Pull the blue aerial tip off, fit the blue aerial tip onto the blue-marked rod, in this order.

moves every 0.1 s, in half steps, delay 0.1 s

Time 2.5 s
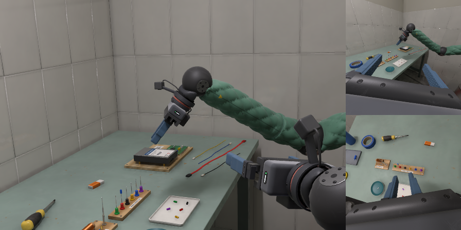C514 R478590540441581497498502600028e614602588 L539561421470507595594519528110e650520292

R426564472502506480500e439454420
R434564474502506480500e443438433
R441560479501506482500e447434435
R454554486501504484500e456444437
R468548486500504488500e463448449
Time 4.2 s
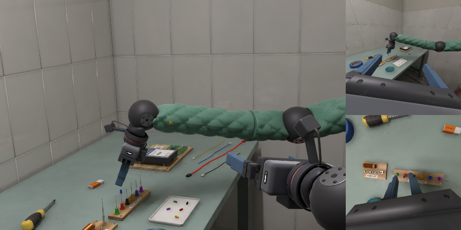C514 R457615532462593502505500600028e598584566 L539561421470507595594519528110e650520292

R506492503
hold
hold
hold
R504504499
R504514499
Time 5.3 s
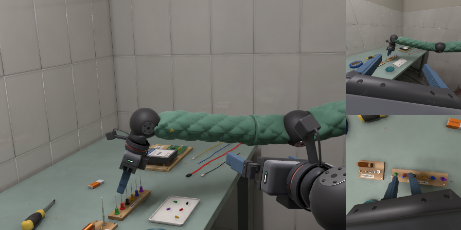C514 R457622532462593502505500600028e599587566 L539561421470507595594519528110e650520292

R504508501
hold
R502498500
R502496500500500500472
R504496501
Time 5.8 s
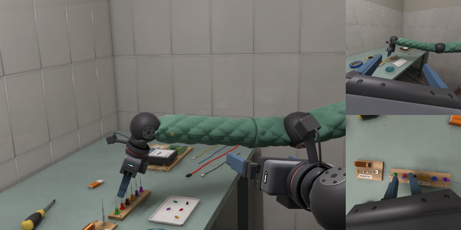C514 R457624532462593502505500600028e600588566 L539561421470507595594519528110e650520292

R504496501
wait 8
R502496498
hold
hold
R502494498
R502490498
R502486498
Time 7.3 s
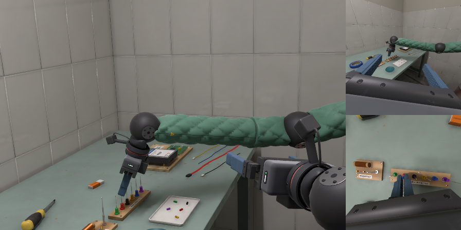C514 R457624532462593502505500600005e599588566 L539561421470507595594519528110e650520292

R502480498
R502476498
R502476498
R502486498
R504494501
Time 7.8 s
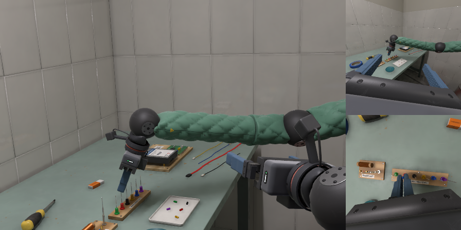C514 R457620532462593502505500600005e599586566 L539561421470507595594519528110e650520292

hold
hold
hold
R504494501
hold
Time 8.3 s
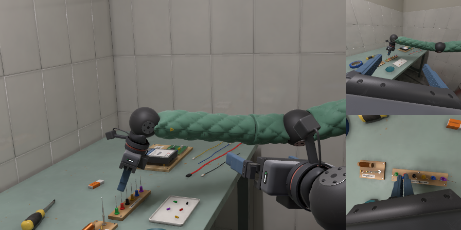C514 R457620532462593502505500600005e599586566 L539561421470507595594519528110e650520292

hold
R507496507
R511494518
R516492535
R521490551
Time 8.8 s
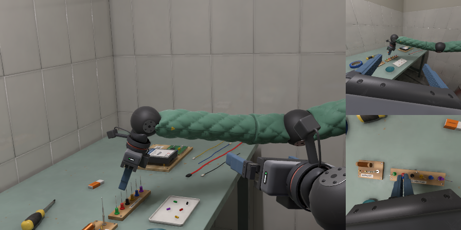C514 R459620535462593502505500600005e600587570 L539561421470507595594519528110e650520292

R527492566
R530494572e518516534
R528500568e517516530
R525504555
R518504536
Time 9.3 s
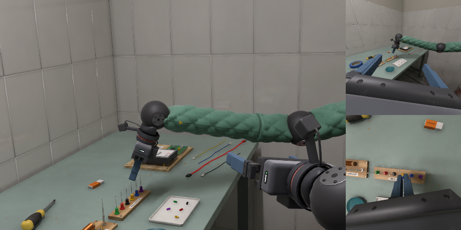C514 R465620552462592502505500600005e607591582 L539561421470507595594519528110e650520292

R512504524
R506500511
R505498505
hold
hold
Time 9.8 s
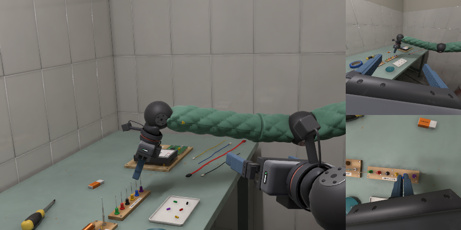C514 R466621555462593502505500600005e608592585 L539561421470507595594519528110e650520292

hold
R502498502
R502502502
R504502501
R504502501
R504500501
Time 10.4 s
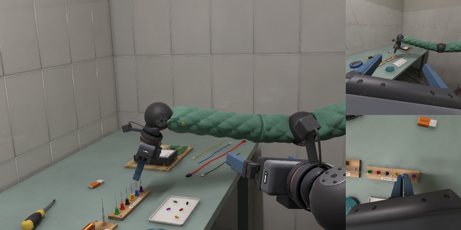C514 R466622555462593502505500600005e608593585 L539561421470507595594519528110e650520292

R502502500
R502504500
R504504501
hold
hold
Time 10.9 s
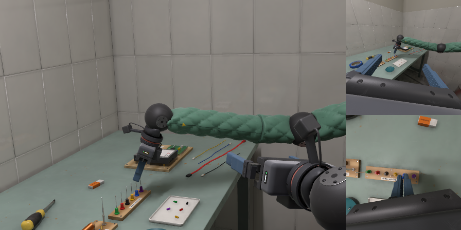C514 R466623555462592502505500600005e608593585 L539561421470507595594519528110e650520292

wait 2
R502504500
R502508498
R502510498
R502510500
hold
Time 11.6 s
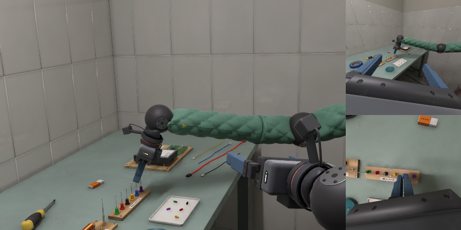C514 R466624555462592502505500600005e609594584 L539561421470507595594519528110e650520292

R504504501
R504502501
R504498501
R504496501
hold
R502494498
hold
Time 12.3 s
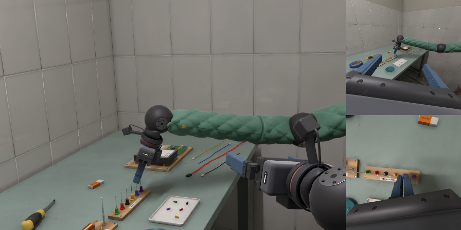C514 R466624555462593502505500600005e609594584 L539561421470507595594519528110e650520292

hold
R504494501500500502523
hold
R504494501500500500500
hold
R502494500
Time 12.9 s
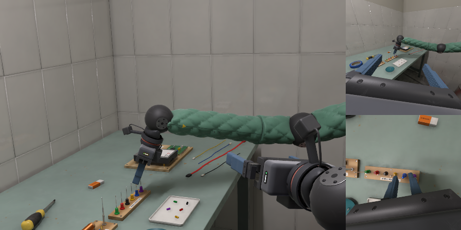C514 R466624555462593502505500600028e609593584 L539561421470507595594519528110e650520292

R502486500
R504474501500500502500
R506458501501500504500
R512442500501500506521
R523426498501500506500
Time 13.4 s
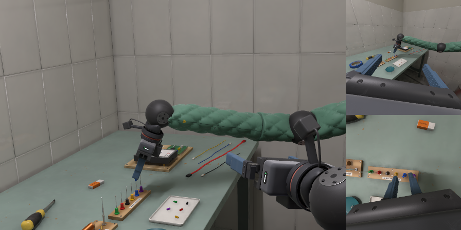C514 R467616555460592502505500600028e609591587 L539561421470507595594519528110e650520292

R535422496501500506540e507494518
R547422496501500508540
R554438495499500506540
R551452497499500504535
R543466496499500504520
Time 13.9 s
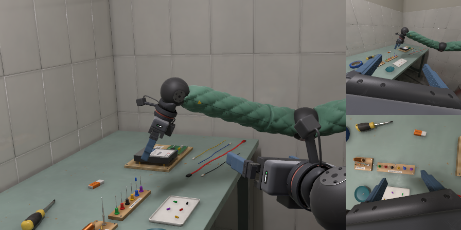C514 R478599554454589503505500600104e614592596 L539561421470507595594519528110e650521292

R533478496
R523486496500500502500
R513490498
R508494501
hold
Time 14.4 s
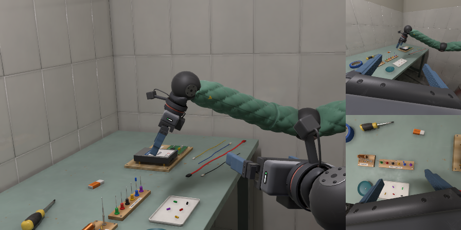C514 R483596553453588503505500600110e617593600 L539561421470507595594519528110e650521292

hold
hold
hold
hold
hold
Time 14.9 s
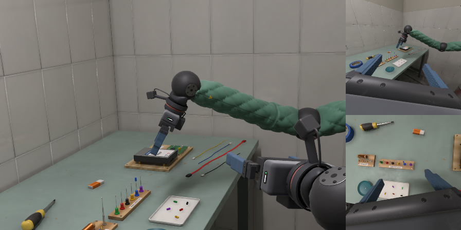C514 R483596554453588503505500600110e617593600 L539561421470507595594519528110e650521292

hold
hold
hold
hold
hold
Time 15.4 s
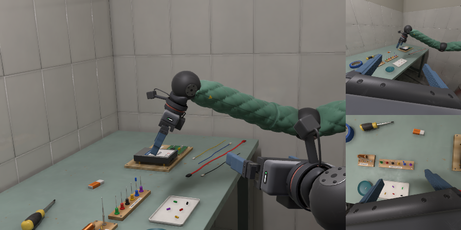C514 R483596554453588503505500600110e617593600 L539561421470507595594519528110e650521292

done
